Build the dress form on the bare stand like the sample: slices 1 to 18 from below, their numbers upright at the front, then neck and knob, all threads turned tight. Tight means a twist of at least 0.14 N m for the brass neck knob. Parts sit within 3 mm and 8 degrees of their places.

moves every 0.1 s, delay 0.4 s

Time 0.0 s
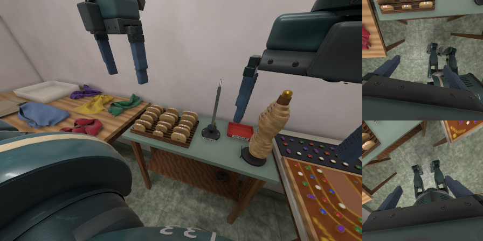C536 R533527285500600501580500440110e590486236 L467518325501600500580499440110e404484287 E537536

hold
R500498500 L500498500
R500494500e500494500 L500494500e500494500
R500488500e500487500 L500488500e500487500
R500482500e500481500 L500482500e500482500
R500477500e499479500 L500477500e501479500
R500474500e499478500 L500474500e501478500
R500477500e500479500 L500477500e500479500
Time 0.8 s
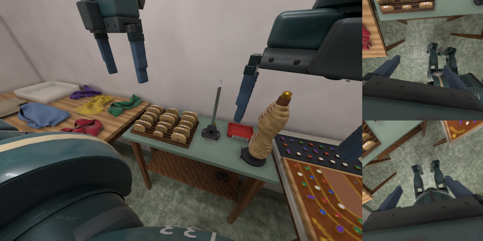C536 R533526285500600500580500440110e590487236 L467518325501600500580499440110e404485287 E537536

R500480500e500480500 L500480500e500480500
R500481500e500480500 L500481500e500480500
R500480500e500480500 L500480500e500480500
R500480500e500480500 L500480500e500480500
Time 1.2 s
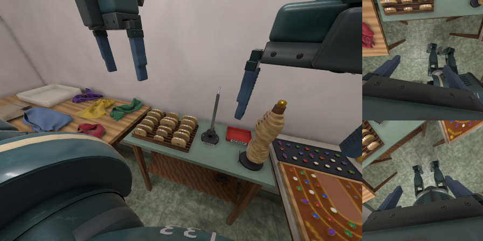C536 R534525285500600501580501440110e589487236 L467516325501600500580499439110e404485287 E537536

R500480500e500480500 L500479500e500480500
R500480500e500480500 L500480500e500480500
R500480500e500480500 L500481500e500480500
R500481500e500480500 L500481500e500480500
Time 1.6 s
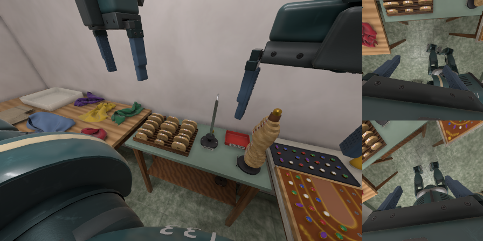C536 R534525285500600501580500440110e589485236 L466516324501600500580499439110e404484287 E537536

R500481500e500480500 L500481500e500480500
R500481500e500480500 L500481500e500480500
R500480500e500480500 L500480500e500480500
R500482500e501481500 L500482500e499481500
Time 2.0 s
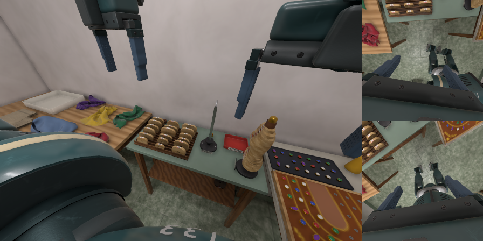C536 R533525285500600500580500440110e589485236 L467516324501600500580499439110e405484287 E537536

R500487500e502482501 L500487500e498482501
R500494500e502490501 L500494500
hold
hold
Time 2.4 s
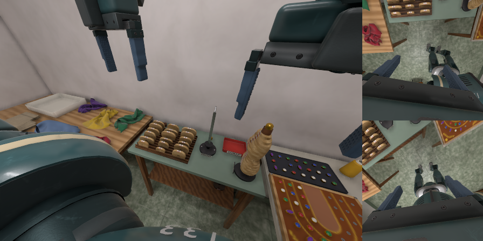C536 R533525285500600501580500440110e589485236 L467517324501600500580499439110e404484287 E537536

hold
hold
hold
B501502500
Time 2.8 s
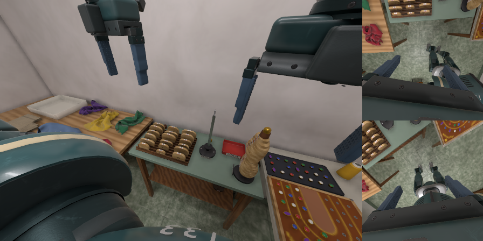C536 R533527285500600500580500440110e590486236 L467518324501600500580499440110e404484287 E537536

B504507499
B508513498
B512520497
B516525497
B518529496
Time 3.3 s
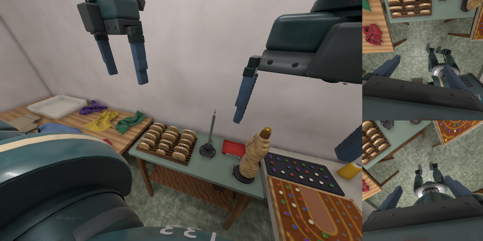C536 R533527285500600501580501440110e590486237 L466518324501600501580500440110e404484288 E537536

B520532495
R500500500 B521534495
B520533496
B519532496
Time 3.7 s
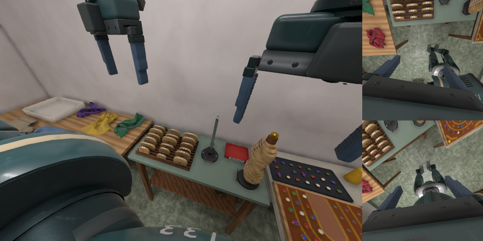C536 R533527285500600501580501440110e591486235 L467518324501600500580500440110e405484286 E537536

B518529496
B516525496
B512520497
B508514498
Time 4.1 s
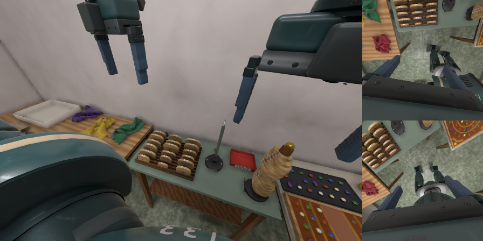C536 R533527285500600500580500440110e590486236 L467518324501600500580499440110e404484287 E537536

B504507499
hold
hold
hold
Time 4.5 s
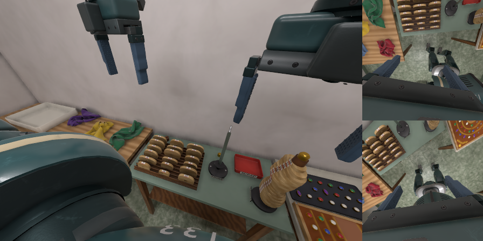C536 R533527285500600500580500440110e590486236 L467518324501600500580499440110e404484287 E537536

hold
hold
E492505
E470516
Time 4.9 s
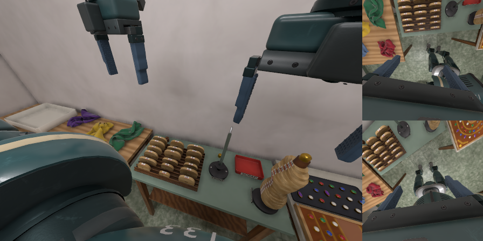C536 R533527285500600501580500440110e590486236 L467518324501600500580499440110e404484288 E537536

E444530
E430538
E437535
hold
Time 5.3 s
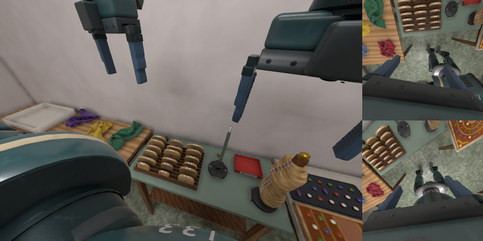C536 R532527286500600501581500441110e590486238 L465518324501600500581499441110e403484286 E536537

hold
hold
hold
hold
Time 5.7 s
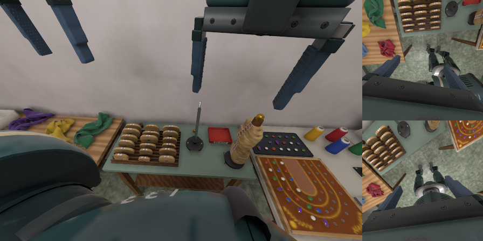C545 R517524295500600500594500465110e585483264 L441515314501600501593499464110e392481260 E521545

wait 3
L502501500500500499500
L505503501499499496500
L509505502498498493500e498502503
L512507503497497490500e498503503
L517508503496496487500e496504504
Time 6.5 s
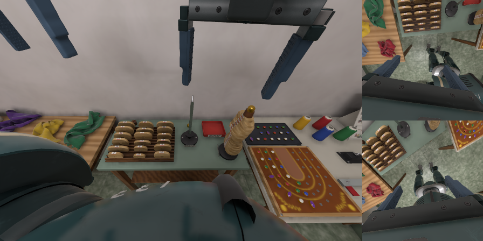C546 R514523296500600500595500469110e583483267 L438515312501600501595499468110e391481257 E518546

L521509504495495483500e494506506
L524508506493493480500e493507507
L527506507492490478500e493509508
L530504509490488476500e493510508
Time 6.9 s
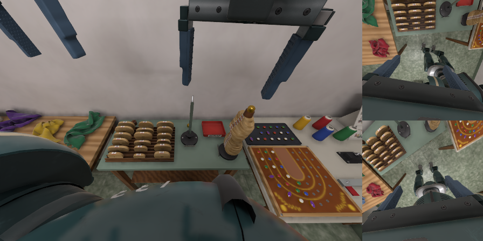C546 R514523296500600500595500469110e583482267 L443517313513599497595486472110e389482258 E518546

L532501512488485473500e492511509
L531496517486482471500e491513510
L528493523484479470500e490515510
L524492529481476470500e490516510
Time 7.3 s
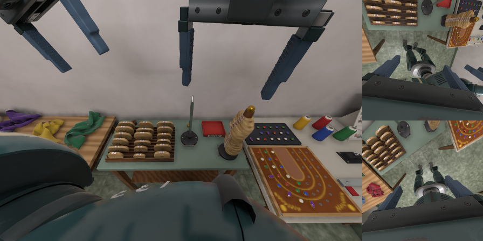C546 R514524296500600500595500469110e583483267 L454520315544589490588455487110e386486262 E518546

L518491537477472470500e490517511
L510494545473470470500e490519511
L500501553469467471500e490520511
L489512559466465473500e490521510
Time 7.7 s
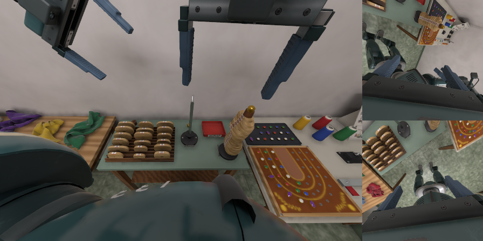C546 R514523296500600500595500469110e583483267 L466519323576564490564426518110e383490265 E518546

L480526561463463474500e491522510
L471542560459462476500e491524510
L464559555456462479500e492526511
L461572545455463481500e492526509
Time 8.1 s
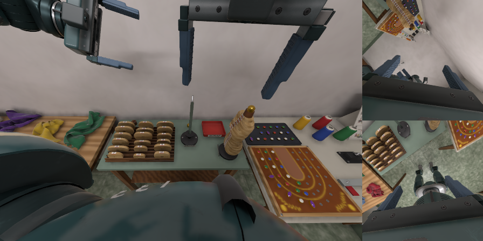C546 R514523296500600500595500469110e583483267 L470517342596523513509426567110e379498270 E518546

L460581533455464484500e493529509
L462584521455466486500
L467580511458468487500
L472574505462469488500
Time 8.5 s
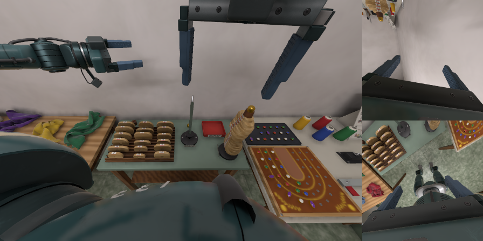C546 R514523296500600500595501469110e583483267 L458534368582511556446485583110e375509275 E518546

L477564502465471490500
L482553501469473491500
L486544502473473492500
L490536502476473493500
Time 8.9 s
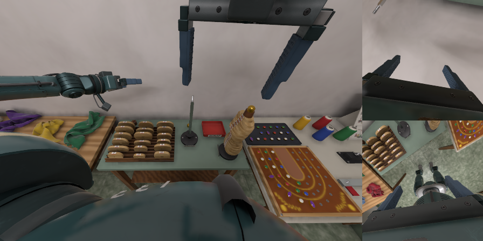C546 R514523296500600500595500469110e583483267 L440574379550545574417549526110e372526280 E518546

L493530502478475494500e510534516
L497525501479476495500e513531518
L501520498480477496500e515528519
L504518495481478497500e516526518
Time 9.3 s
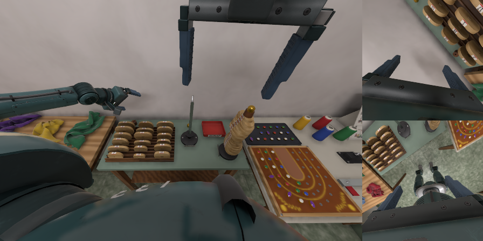C546 R514523296500600500595500469110e583483267 L433597380529571564427560467110e374542286 E518546

L506514494483479498500e517523517
L507512492484481499500e518521516
L509510490484483499500e518519515
L510507490485485500500e518516515
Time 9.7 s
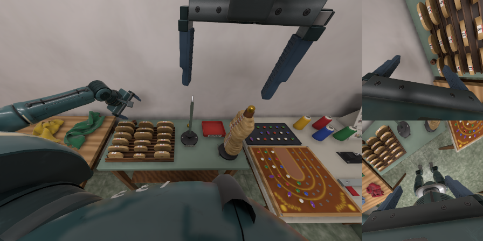C546 R514523296500600500595500469110e583483267 L432607379516587546452547426110e381555294 E518546

L510504490487487501500e517513514
L509502490488488502500e516511512
L509501490489490502500e515509511
L509500492491492502500e513507509
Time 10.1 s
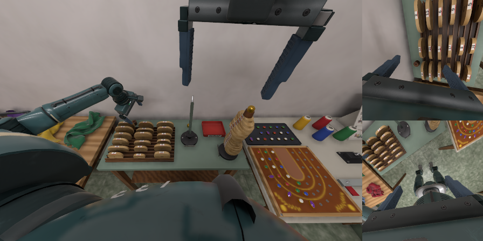C546 R514524296500600500595500469110e583483267 L436613375508596526477527407110e389563301 E518546

L508500493493493502500e511506507
L506499494494494501500e509505506
L504498495495496501500e507503504
L503499497497498501500
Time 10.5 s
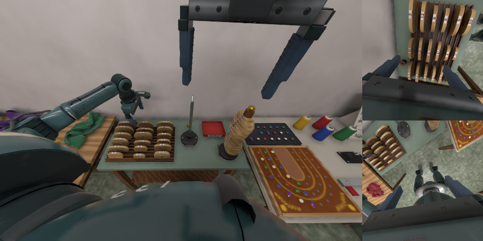C546 R514523296500600500595500469110e583483267 L440613371503600509492509401110e395567306 E518546

hold
L501500499
L500500499500500500500
L500500500
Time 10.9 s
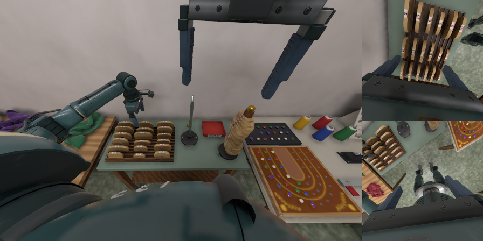C546 R514523296500600500595500469110e583483267 L442613368501600501500501400110e398569308 E518546

hold
L500502500500500500460
L500510500500500500460
L500517500500500500460
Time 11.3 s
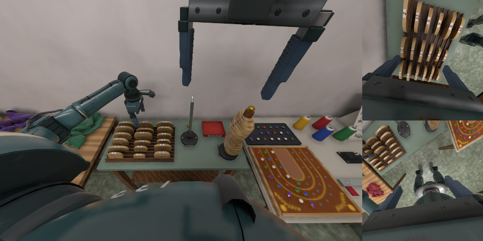C546 R514524296500600500595500469110e583483267 L443613368500600500501500400110e398569308 E518546

L500520500500500500460
L500520500500500500460
L500519500500500500460
L500519499500500500460
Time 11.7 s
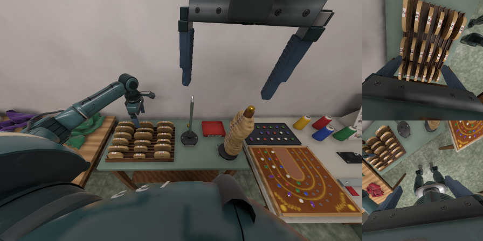C546 R514524296500600500595500469110e583483267 L443617368500600500501500400092e399570308 E518546

L500520499500500500460
L500520500
L500518500
L500516500
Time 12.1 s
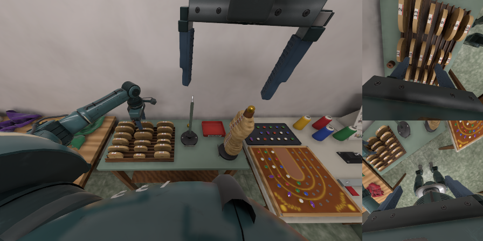C546 R514524296500600500595500469110e583483267 L443625368500600500501500400061e400572307 E518546

L500511500
L500506500
L500503500
L500501500
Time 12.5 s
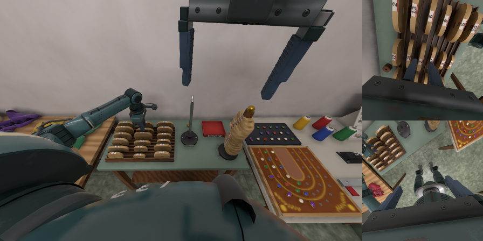C546 R514524296500600500595500469110e583483267 L443634368500600500501500400025e401575306 E518546

hold
hold
hold
L499509501
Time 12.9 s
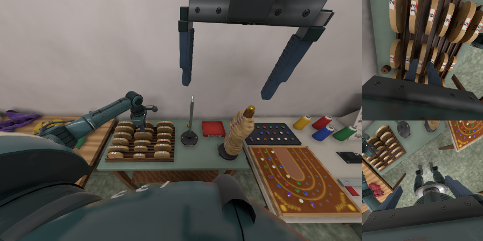C546 R514524296500600500595500469110e583483267 L443636368500600500501500400025e401576305 E518546

L498518502
L499524501
L500524501
L500519500
L499512500
L500506500
